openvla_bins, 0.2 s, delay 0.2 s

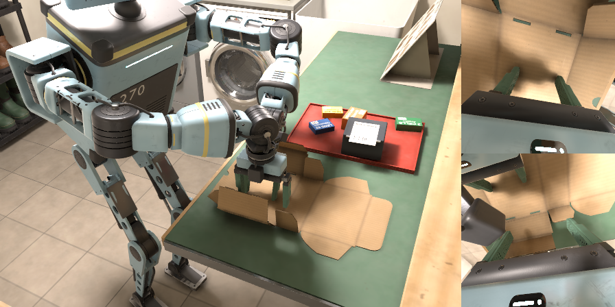R 81 106 1098, 8 82 57, 89 20 -41, 110. L 84 107 1236, -8 93 37, -90 -22 38, 73. Base. Camera 1662, -5 -81 -59

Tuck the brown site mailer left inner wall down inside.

131 141 135 128 128 130 254 128 128 128 128 128 128 171 128 128 128
